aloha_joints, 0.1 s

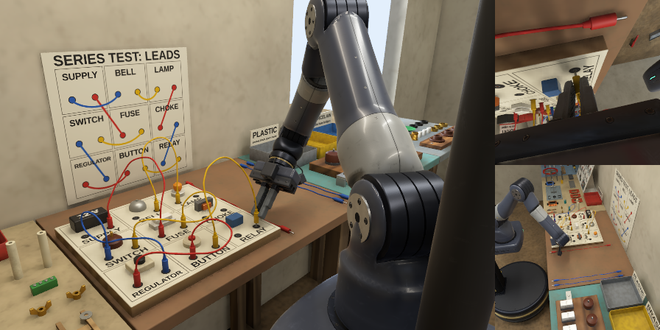R joints 34 52 85 31 80 -150, 429 -111 57, -13 70 -70, -98 -18 0, 10. Torso joints 476. Base. Camera -123 463 467, 67 -65 -34, -70 -72 0
[0.593, 0.907, 1.477, 0.545, 1.400, -2.617, 0.09, 0.476, 0.000, 0.000, 0.000]

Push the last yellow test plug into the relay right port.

[0.591, 0.926, 1.475, 0.545, 1.386, -2.623, 0.00, 0.476, 0.000, 0.000, 0.000]
